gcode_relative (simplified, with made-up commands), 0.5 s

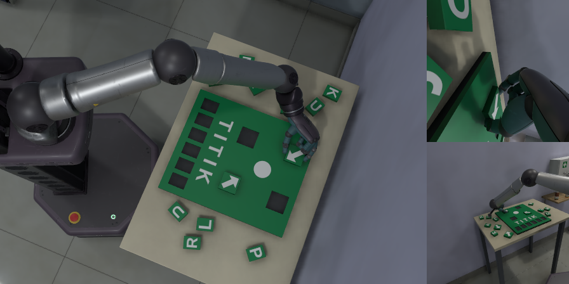R 724 -63 27, -29 -67 -68, 92 -40 0, 31, tips 15 14 124, 15 76 125, 6 45 63, -10 43 56, -22 42 51. Base. Camera 479 -350 1395, 0 23 -97, 100 -2 0

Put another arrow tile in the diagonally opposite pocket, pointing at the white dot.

G91 G1 X0.0 Y0.7 Z9.3 A0.0 B0.0 C0.0 S39.1
M100 (thumb) -1.5 -21.6 2.2
M100 (index) -1.5 21.4 2.7
